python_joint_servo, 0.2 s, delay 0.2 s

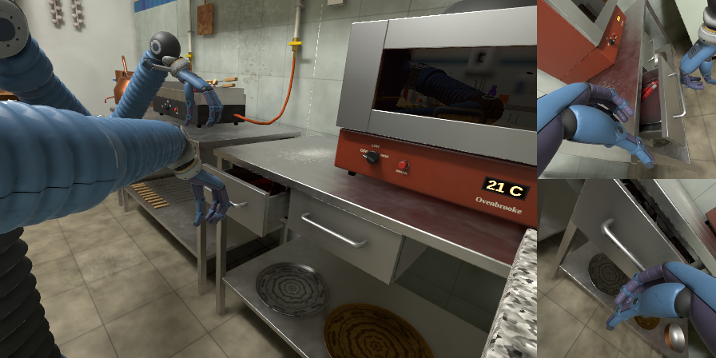R joints 86 -1 -102 102 -136 61 -120, 497 347 624, -2 -4 -100, 56 83 -5, 20, tips 15 25 144, 23 60 142, 6 60 142, -10 61 137. L joints -9 42 51 143 65 -98 9, 390 546 841, 6 -1 -100, -100 4 -6, 62, tips 15 -3 143, 23 -80 142, 6 -80 142, -10 -81 137. Torso joints 225. Camera 775 -248 977, -18 92 -34, 97 21 7
right.servo_j([1.496, -0.016, -1.788, 1.772, -2.366, 1.056, -2.103])
right.gripper.move(0.020)
right.move_thumb(0.015, 0.025, 0.144)
right.move_index(0.023, 0.060, 0.142)
right.move_middle(0.006, 0.060, 0.142)
right.move_ring(-0.010, 0.061, 0.137)
left.servo_j([-0.152, 0.729, 0.895, 2.490, 1.133, -1.717, 0.159])
left.gripper.move(0.062)
left.move_thumb(0.015, -0.003, 0.143)
left.move_index(0.023, -0.080, 0.142)
left.move_middle(0.006, -0.080, 0.142)
left.move_ring(-0.010, -0.081, 0.137)
torso.move(0.225)

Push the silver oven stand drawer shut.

right.servo_j([1.349, -0.078, -1.633, 1.594, -2.415, 1.082, -2.304])
right.gripper.move(0.022)
right.move_thumb(0.015, 0.023, 0.144)
right.move_middle(0.006, 0.063, 0.143)
right.move_ring(-0.010, 0.061, 0.138)
left.servo_j([-0.151, 0.730, 0.895, 2.490, 1.134, -1.718, 0.160])
